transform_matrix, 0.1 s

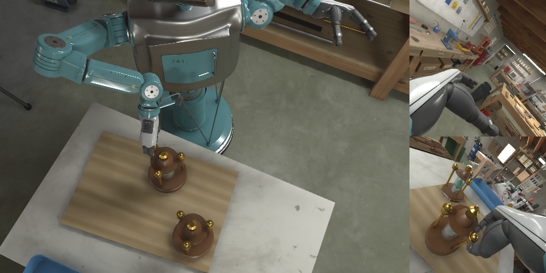R 463 -166 168, 0 0 -100, 94 -35 0, 17, tips 15 24 124, 16 69 125, 6 43 73. L 382 422 500, 96 22 -15, 25 -94 23, 96, tips 15 12 123, 21 -106 124, 4 -106 125. Camera 1025 -99 1437, -41 7 -91, 16 99 0
right matrix: 0.347 0.938 -0.001 0.463 0.938 -0.347 -0.004 -0.166 -0.004 0.001 -1.000 0.168; gripper: 0.017; thumb: 0.015 0.024 0.124; index: 0.016 0.069 0.125; middle: 0.006 0.043 0.073
left matrix: 0.092 0.247 0.965 0.382 0.256 -0.942 0.217 0.422 0.962 0.227 -0.150 0.500; gripper: 0.096; thumb: 0.015 0.012 0.123; index: 0.021 -0.106 0.124; middle: 0.004 -0.106 0.125

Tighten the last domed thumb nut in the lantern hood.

right matrix: 0.352 0.936 -0.001 0.463 0.936 -0.352 -0.003 -0.166 -0.004 0.000 -1.000 0.168; gripper: 0.016; index: 0.015 0.069 0.125; middle: 0.007 0.044 0.074
left matrix: 0.092 0.249 0.964 0.382 0.257 -0.941 0.219 0.423 0.962 0.228 -0.151 0.499
